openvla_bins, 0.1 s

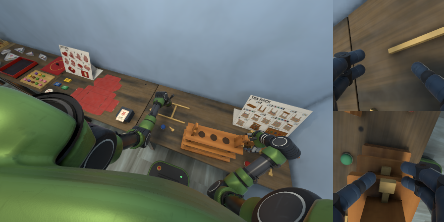R 510 214 706, 0 52 85, -2 85 -52, 34, tips 0 -26 145, 12 25 146, -12 25 147. L -1 -100 1052, -4 -20 98, 64 75 18, 63, tips 0 41 145, 12 -40 147, -12 -40 147. Base. Camera 1720, 0 -51 -86

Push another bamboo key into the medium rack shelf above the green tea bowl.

129 128 128 128 132 135 68 128 128 128 128 128 128 128 128 128 128 128 128 128 128 128 128 128 128 128 128 128 128 128 128 128 128 128 128
